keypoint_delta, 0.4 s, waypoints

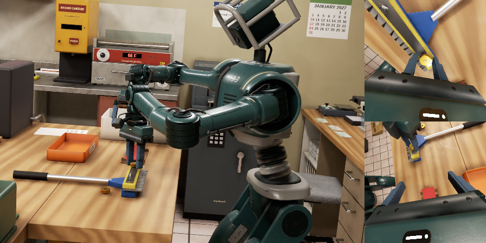R -141 377 1933, -3 75 -66, -100 0 5, 110. L -112 460 1746, 1 100 0, -66 1 75, 37. Base. Camera 518, 1 18 98, 100 -7 0

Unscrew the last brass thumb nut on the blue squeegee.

R499500500501500500500499498 L501500499549499512449500487 B500500500
